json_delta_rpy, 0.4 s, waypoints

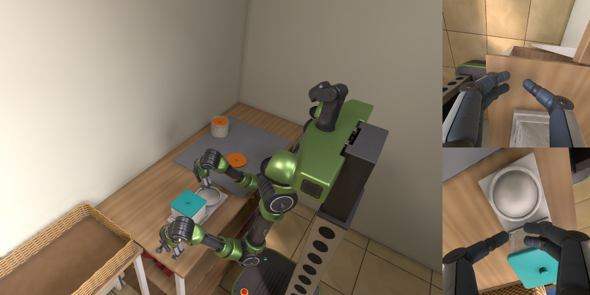R 502 107 944, 0 0 -100, -95 30 0, 20, tips 0 -19 130, 12 19 131, -12 18 131. L 395 452 883, 0 0 -100, 100 3 0, 21, tips 0 20 145, 12 -18 146, -12 -18 146. Base. Camera -120 918 2009, 42 -66 -63, -82 -57 5

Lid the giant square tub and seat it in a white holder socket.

{"right": {"position": {"x": -11.3, "y": 123.8, "z": 10.3}, "rotation": {"roll": 0.4, "pitch": -0.2, "yaw": 2.6}, "grip": 0.15, "thumb": {"thumb_x": 0.0, "thumb_y": 0.1, "thumb_z": 0.1}, "index": {"index_x": 0.0, "index_y": 0.7, "index_z": 0.1}, "middle": {"middle_x": 0.0, "middle_y": 0.1, "middle_z": -0.1}}, "left": {"thumb": {"thumb_x": 0.0, "thumb_y": 0.1, "thumb_z": 0.0}, "index": {"index_x": 0.0, "index_y": -0.1, "index_z": 0.0}, "middle": {"middle_x": 0.0, "middle_y": -0.7, "middle_z": 0.0}}}
